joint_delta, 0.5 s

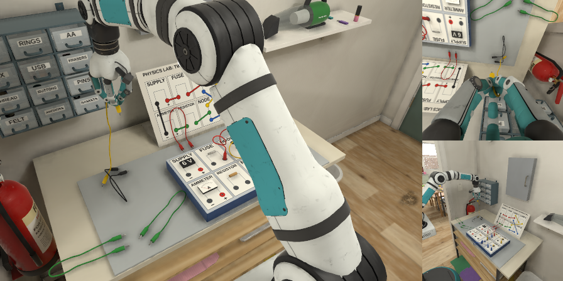R joints -8 38 65 0 73 -36, 728 93 353, 9 1 -100, 72 69 7, 2, tips 0 -7 146, 8 -1 146, 5 8 147, -5 9 147, -8 -2 146. Torso joints 729. Base. Camera -35 255 811, 66 -41 -63, -52 -85 1

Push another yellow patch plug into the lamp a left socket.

R503424509503498472498t500512493i489503494m493490494r508487491l515503491 B500500500
